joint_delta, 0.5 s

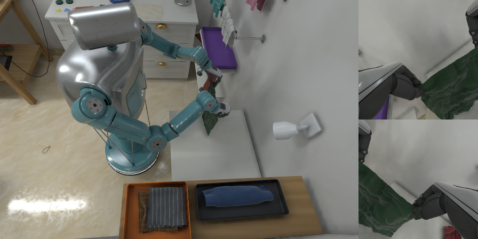R joints 54 -3 -39 86 16 -83 30, 577 41 249, 2 15 -99, 96 29 6, 0, tips 15 41 125, 22 50 126, 4 48 125. L joints 38 35 -27 121 21 -96 55, 520 234 250, 10 -11 -99, -96 -29 -6, 0, tips 14 -40 125, 20 -50 126, 4 -47 125. Torso joints 299. Base. Camera 427 -540 1079, -5 51 -86, 97 23 8

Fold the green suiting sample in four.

R457579419574488582577500t501518493i498487495m500495497 L411518476547401577538501t503479492i499514494m501505497 B500500500
